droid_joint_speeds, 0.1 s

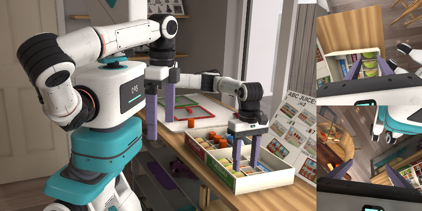R joints 146 48 -108 116 -46 98 -115, 316 -197 1098, 0 0 -100, 0 100 0, 128. L joints 88 16 -82 75 -94 97 9, 526 61 890, 1 0 -100, -76 -65 -1, 58. Torso joints 299. Base. Camera 578 -937 1394, -33 90 -29, 94 34 0

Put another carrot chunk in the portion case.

[0.00, 0.01, 0.00, 0.00, 0.00, 0.00, -0.01, 0.00, -0.01, 0.67, 0.09, 0.83, 0.14, 0.13, 0.13, 0.55, 0.000, 0.000, 0.000, 0.00]
